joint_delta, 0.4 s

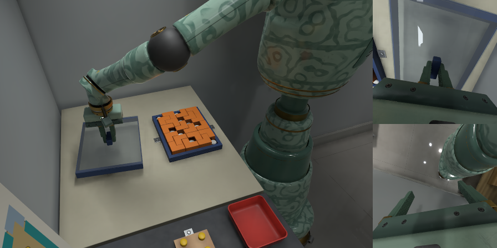R joints -2 60 -54 119 68 -86 80, 131 -282 785, -26 4 -96, 3 100 3, 110. L joints 43 59 -66 57 100 -69 -27, 410 548 811, 1 0 -100, 64 77 1, 17. Torso joints 425. Base. Camera -202 898 1410, 48 -60 -64, -78 -63 0

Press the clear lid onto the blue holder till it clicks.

R499500500499499501499500 L487590464727457503686492 B500500500
